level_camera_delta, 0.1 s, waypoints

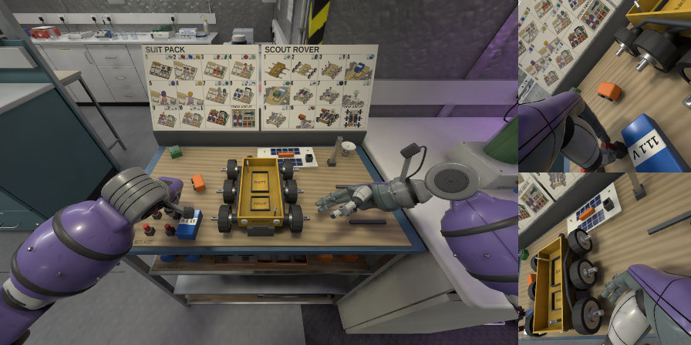R 164 376 255, -90 32 -30, 2 70 71, 76, tips 15 1 124, 24 92 125, 6 92 126, -10 41 66. L -235 432 294, -26 97 0, 1 0 -100, 1, tips 15 -35 125, 16 -58 125, 7 -44 66, -10 -41 58. Base. Head 0 45. Camera 1322, 0 70 71, 100 0 0

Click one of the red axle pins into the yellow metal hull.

R500500500500500500501t499500500i500500500m500500500r500500500 L501474500500501500499t501489497i502510497m500500496r500499498 B500500500 E503500
